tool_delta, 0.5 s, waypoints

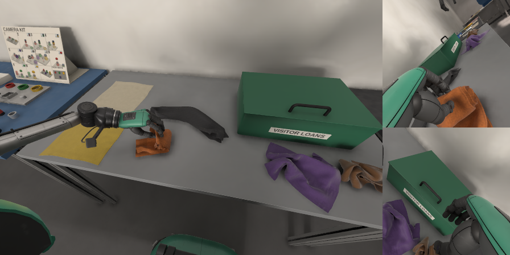R 439 195 200, 0 100 0, -2 0 100, 47, tips 15 16 124, 21 78 125, 4 78 125, -13 78 122, -27 80 109. L -138 417 341, 48 87 9, -87 49 -10, 7, tips 17 -39 122, 21 -62 126, 4 -60 125, -13 -57 122, -28 -57 110. Base. Head 12 40. Camera 478, -2 74 67, 100 3 0

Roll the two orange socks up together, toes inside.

R500500500500500500501t500500500i500500500m500500500r500500500l500500500 L503527503528499494493t501487495i499511496m500505498r500501499l500499500 B499501500
